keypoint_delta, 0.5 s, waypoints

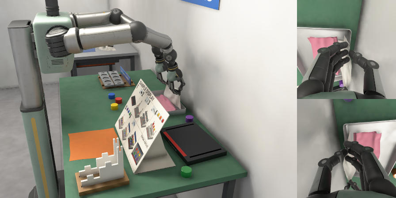R 182 670 1530, 25 97 7, -93 26 -28, 0, tips 0 -6 143, 23 2 145, 0 11 148, -23 1 146. L 120 685 1717, 25 96 8, 92 -26 28, 0, tips 0 14 143, 23 -5 145, 0 -3 147, -23 4 145. Base. Camera 1617, 0 43 90, 100 -1 0

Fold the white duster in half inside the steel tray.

R504497501t500503499i500500500m500494498r500500500 L505500501501500500501500500t500498500i500499500m500504498r500500500 B500500500
